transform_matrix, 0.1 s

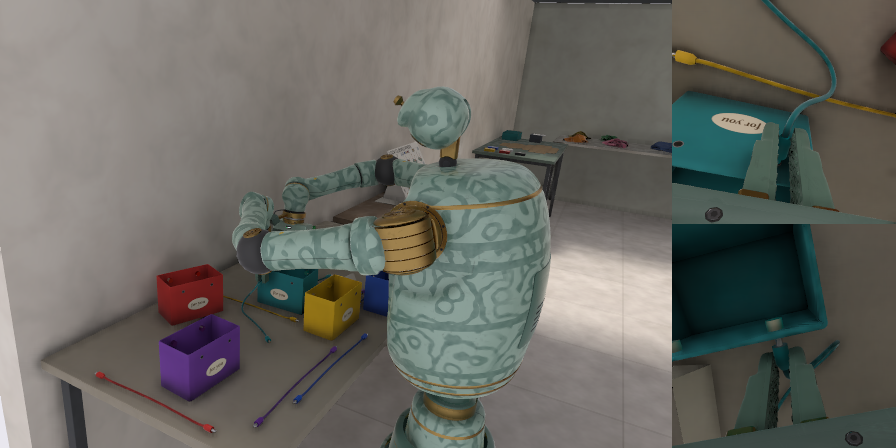R 561 -140 97, -1 16 -99, 100 5 0, 11. L 555 2 98, 0 -15 -99, 100 4 0, 11. Base. Camera -208 1049 688, 44 -84 -31, -88 -48 6
right matrix: -0.046 0.999 -0.008 0.561 0.986 0.046 0.157 -0.140 0.158 0.000 -0.987 0.097; gripper: 0.011
left matrix: -0.039 0.999 0.005 0.555 0.988 0.040 -0.148 0.002 -0.148 -0.001 -0.989 0.098; gripper: 0.011
base: 0.000 0.000 0.000

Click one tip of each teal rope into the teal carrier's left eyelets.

right matrix: -0.046 0.999 -0.008 0.561 0.986 0.047 0.158 -0.133 0.158 -0.001 -0.987 0.098; gripper: 0.000
left matrix: -0.039 0.999 0.008 0.555 0.987 0.040 -0.155 -0.003 -0.156 0.001 -0.988 0.098; gripper: 0.000
